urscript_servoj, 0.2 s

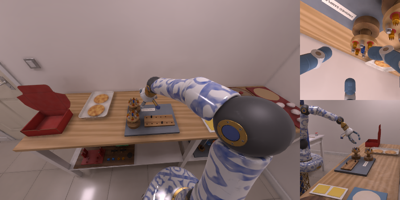R joints 3 10 37 107 -15 29 -66, 530 273 236, 52 30 -80, -35 93 12, 59, tips 0 -38 146, 32 18 146, -32 19 147. Torso joints 514. Base. Camera 23 164 686, 74 11 -66, 15 -99 0
servoj([0.0462, 0.1788, 0.6419, 1.8605, -0.2560, 0.5084, -1.1562])
rq_move(150)
set_thumb([0.000, -0.038, 0.146])
set_index([0.032, 0.018, 0.146])
set_middle([-0.032, 0.019, 0.147])
set_torso([0.514])
set_base([0.000, 0.000, 0.0000])

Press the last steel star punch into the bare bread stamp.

halt
